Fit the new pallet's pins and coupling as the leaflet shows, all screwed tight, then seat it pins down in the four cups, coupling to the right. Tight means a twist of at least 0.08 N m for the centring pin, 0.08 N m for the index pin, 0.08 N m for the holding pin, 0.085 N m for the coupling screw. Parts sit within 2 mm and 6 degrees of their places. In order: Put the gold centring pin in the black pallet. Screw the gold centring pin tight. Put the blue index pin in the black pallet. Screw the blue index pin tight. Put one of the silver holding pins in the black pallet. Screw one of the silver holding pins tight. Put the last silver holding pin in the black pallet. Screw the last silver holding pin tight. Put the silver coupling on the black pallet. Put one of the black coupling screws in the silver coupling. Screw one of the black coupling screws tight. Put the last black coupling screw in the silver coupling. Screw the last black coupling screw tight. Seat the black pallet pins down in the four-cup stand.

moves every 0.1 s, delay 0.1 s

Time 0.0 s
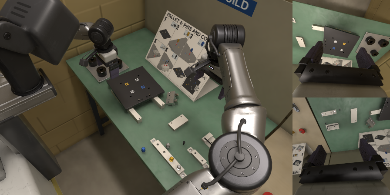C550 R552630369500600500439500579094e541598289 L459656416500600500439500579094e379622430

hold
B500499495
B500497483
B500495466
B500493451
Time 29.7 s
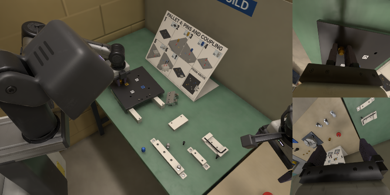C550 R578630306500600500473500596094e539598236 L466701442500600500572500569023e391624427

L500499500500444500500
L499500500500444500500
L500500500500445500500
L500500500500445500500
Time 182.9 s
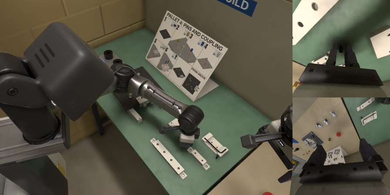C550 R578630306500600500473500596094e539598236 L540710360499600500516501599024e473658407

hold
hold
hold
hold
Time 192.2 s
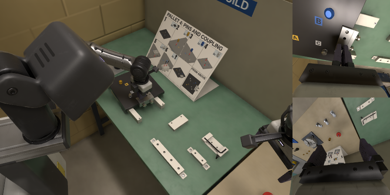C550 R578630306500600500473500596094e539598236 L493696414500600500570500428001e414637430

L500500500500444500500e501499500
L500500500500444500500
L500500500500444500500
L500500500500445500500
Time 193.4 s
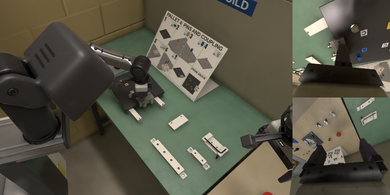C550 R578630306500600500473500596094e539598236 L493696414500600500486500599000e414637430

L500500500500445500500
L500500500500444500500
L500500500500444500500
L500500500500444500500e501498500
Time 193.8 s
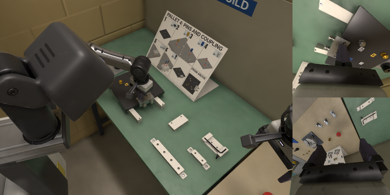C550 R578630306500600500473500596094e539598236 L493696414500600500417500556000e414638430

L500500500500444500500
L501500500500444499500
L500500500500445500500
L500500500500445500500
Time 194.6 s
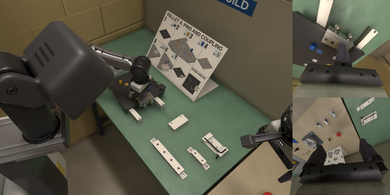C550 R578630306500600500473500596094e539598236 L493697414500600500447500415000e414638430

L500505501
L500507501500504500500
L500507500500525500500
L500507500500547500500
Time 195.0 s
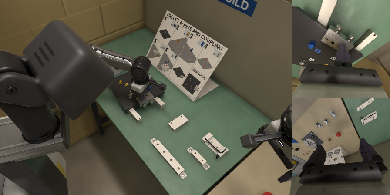C550 R578630306500600500473500596094e539598236 L493697414500600500446500416000e414639430

L500507501500557500500e500497501
L500507501500559500500
L500507500500560500500
L501507500500560500500
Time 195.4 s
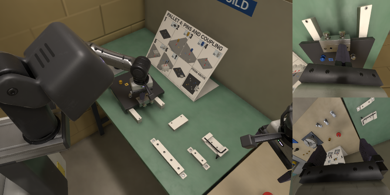C550 R578631306500600500473500596094e539599236 L493697414500600499400500494000e414638430

L501507500500560499500
L501507500500560499500
L501507500500560500500
L501507499500560500500
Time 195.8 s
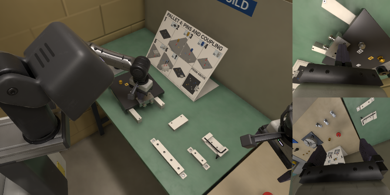C550 R578631307500600500473500596094e539598236 L493697414500600500424500565000e414638430

L501507499500560500500
L501507499500560500500
L501507498500560500500
L501507498500560500500
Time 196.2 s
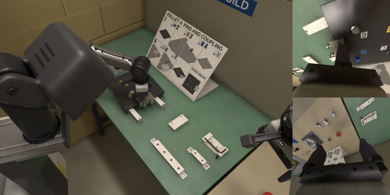C550 R578631307500600500473500596094e539598236 L493697415500600500502500600000e414638430

L501507498500559500500
L501507498500559500500e503499500
L500507498499560500500e503498500
L500507498499560500500
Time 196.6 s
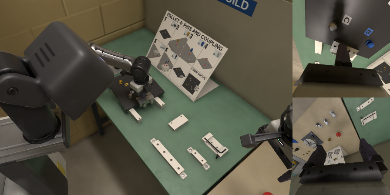C550 R578630307500600500473500596094e539598236 L493697415500600500578500563000e415637430

L500507498500560500500
L499507498500560500500
L499507498500560500500
L499507498500560500500
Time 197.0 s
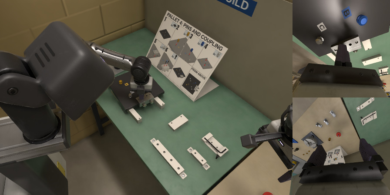C550 R579630307500600500473500596094e539598236 L494697415500600500595500470000e415637430

L499507499500560500500
L499507499500560501500
L499507499500560501500
L499507499500555500500
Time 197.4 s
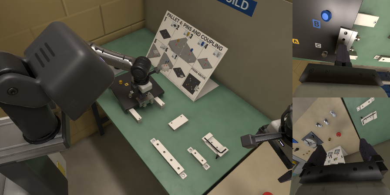C550 R579630306500600500473500596094e539598236 L494697414500600500547500412000e415637430

L499507500500535500500
L499507500500514500500
hold
hold
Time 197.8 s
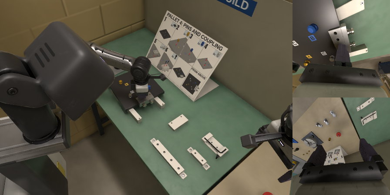C550 R579630306500600500473500596094e539598236 L494697414500600500507500400000e415637430

L499502500
L499498500
L499497500
L500498500500496500500
L500499501500476500500
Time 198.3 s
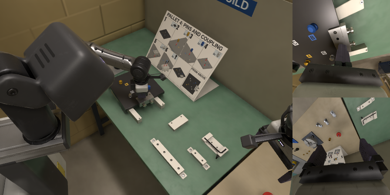C550 R578630306500600500473500596094e539598236 L493697414500600500508500400000e414637430

L500500500500454500500e502498500
L500500500500444500500
L500500500500442500500
L500501500500442500500
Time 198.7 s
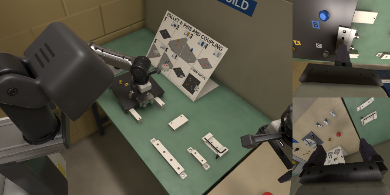C550 R578630306500600500473500596094e539598236 L493696414500600500568500427000e414637430

L500500500500442500500
L500500500500441500500
L500500500500441501500
L500500500500442501500
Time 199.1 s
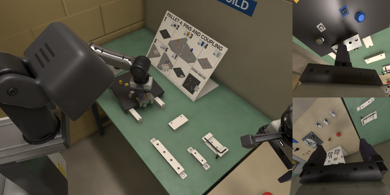C550 R578630306500600500473500596094e539598236 L493697414500600500600500506000e414637430

L500500500500442500500
L500501500500441500500e501498500
L500500500500441500500
L500500500500442500500
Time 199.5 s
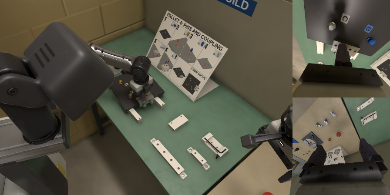C550 R578630306500600500473500596094e539598236 L493697414500600500559500580000e414637430

L500500500500442500500
L500500500500442500500
L500501500500441500500
L500500500500441500500
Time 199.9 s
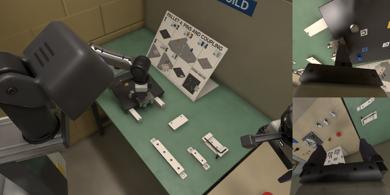C550 R578630306500600500473500596094e539598236 L493696414500600500488500599000e414637430

L500500500500442500500
L500500500500442500500
L500500500500441500500e502499500
L500500500500442500500
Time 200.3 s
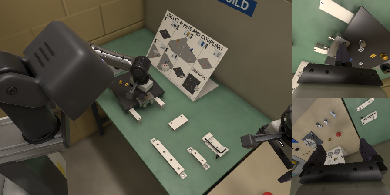C550 R578630306500600500473500596094e539598236 L493696414500600500410500544000e414638430

L500500500500442500500
L500500500500442500500
L500500500500441500500
L500501500500441500500
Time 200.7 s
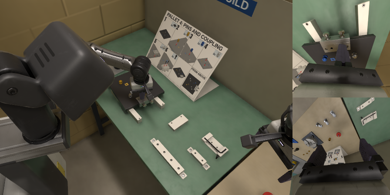C550 R578630306500600500473500596094e539598236 L493696414500600500405500470000e414638430

L500502500500446500500
L500504500500466500500
L500505500
L500505499
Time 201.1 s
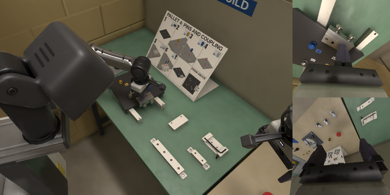C550 R578630306500600500473500596094e539598236 L493697414500600500449500414000e414639430

L500507499500504500500
L500507499500525500500e502499500
L500507499500547500500e502499500
L500507500500557500500e502500500
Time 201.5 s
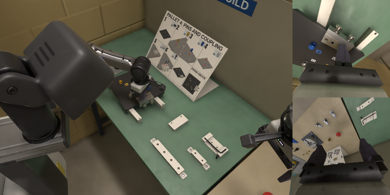C550 R578630307500600500473500596094e539598236 L493697414500600500438500421000e414638430

L500507499500559500500
L500507499500560500500
L500507499500560500500
L500507499500560500500
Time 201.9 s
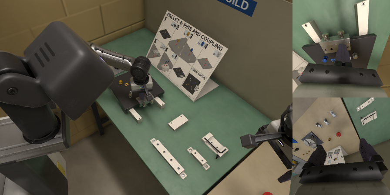C550 R578631307500600500473500596094e539598236 L493697414500600500400500494000e414638430

L500507499500560500500
L500507499500560500500
L500507499500560500500
L500507499500560501500
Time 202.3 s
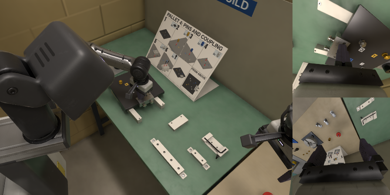C550 R578630307500600500473500596094e539598236 L493697414501600500440500580000e414638430

L500507499500560501500
L500507499500560500500e502499500
L500507499500560500500e503499500
L500507499500559500500e502500500
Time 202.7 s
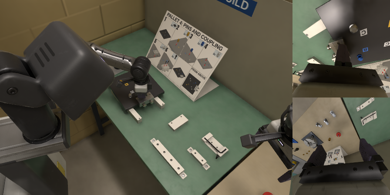C550 R578630307500600500473500596094e539598236 L493697414500600500524500597000e414637430

L500507499500559500500e502500500
L500507499500560500500
L500507499500560500500
L500507499500560501500
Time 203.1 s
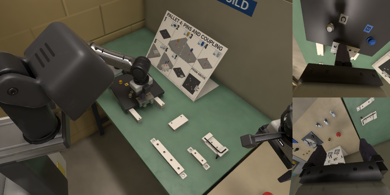C550 R578630307500600500473500596094e539598236 L493697414500600500585500553000e415637430

L500507499500560501500
L500507499500559500500
L500507499500559500500
L500507499500560500500
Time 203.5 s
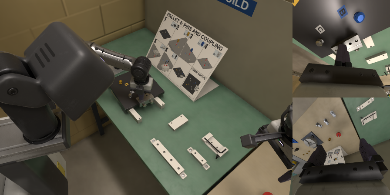C550 R578630306500600500473500596094e539598236 L494697414500600500595500470000e415637430

L500507499500560500500
L500507499500560500500
L500507499500556500500
L500507499500535500500
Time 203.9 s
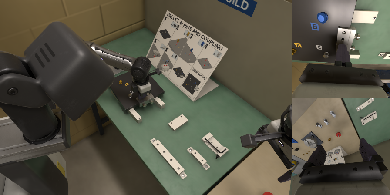C550 R578630307500600500473500596094e539598236 L494698414500600501537500407000e415637430

L500507499500513500500
hold
hold
L500502499
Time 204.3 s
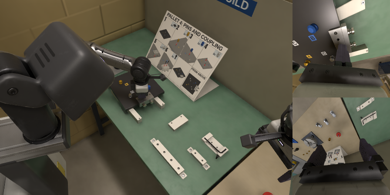C550 R578630307500600500473500596094e539598236 L494698414500600501507501400000e415637430

L500498499
L500498499499501500500
L500498501500497500500
L500499501500476500500
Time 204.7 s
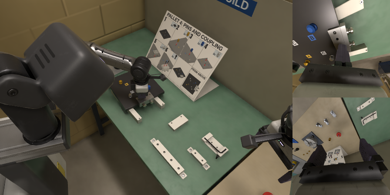C550 R578630306500600500473500596094e539599236 L494697414500600500507500400000e415637430

L500500500500454500500
L500500500500444500500e501498500
L500500500500442500500
L500500500501442500500
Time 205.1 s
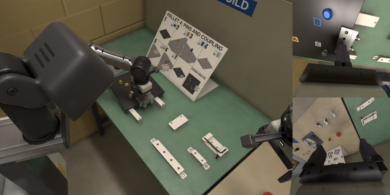C550 R578630306500600500473500596094e539598236 L494697414500600500575500434000e415636430

L499501500500442500500
L500500500500441500500
L500500500500441500500
L500500500500442500500
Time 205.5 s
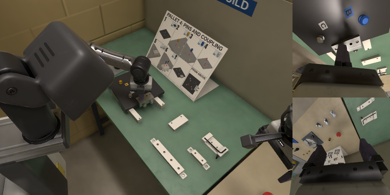C550 R578630306500600500473500596094e539598236 L493697414500600500599500516000e414637430

L500500500500442500500
L500501500500442500500
L500501500500442500500e502499500
L500500500500441500500
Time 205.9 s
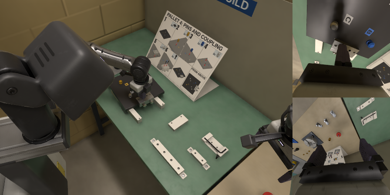C550 R578630306500600500473500596094e539598236 L493697414500600500560500580000e414637430

L500499500500441500500
L500500500500442500500
L500500500500442500500
L500501500500442500500
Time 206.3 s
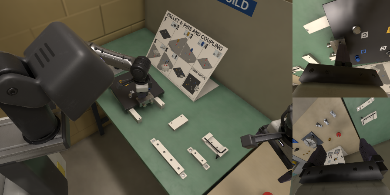C550 R578630306500600500473500596094e539598236 L493697414500600500477500597000e414637430

L500501500500442500500
L500500500500441500500e501499500
L500500500500441500500
L500500500500442500500
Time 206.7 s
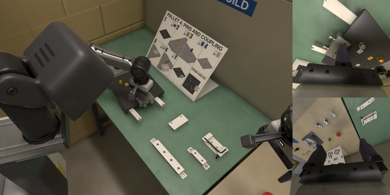C550 R578630306500600500473500596094e539598236 L493697414500600500411500545000e414638430

L500500500500442500500
L500500500500442500500
L500500500500442500500
L500501500500442500500
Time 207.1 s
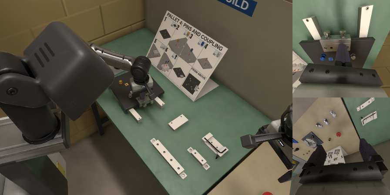C550 R578630306500600500473500596094e539598236 L493697414500600500413500450000e414638430

L500501500500446499500e500499500
L500504499500466500500
L500505500500487500500
L500506500
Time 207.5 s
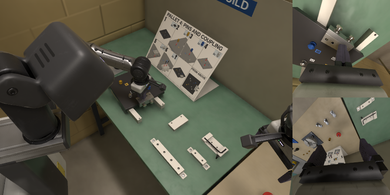C550 R578630306500600500473500596094e539598236 L493698414500600500450500413000e414638430

L500507500500505500500
L500507500500525500500
L500507500500547500500
L500507500500557500500
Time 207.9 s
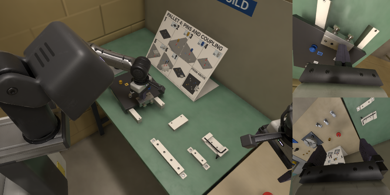C550 R578631306500600500473500596094e539598236 L493698414500600500423500436000e414638430

L500507500500559500500
L500507500500560500500
L500507500500560500500e503499500
L500507500500560500500e503499500
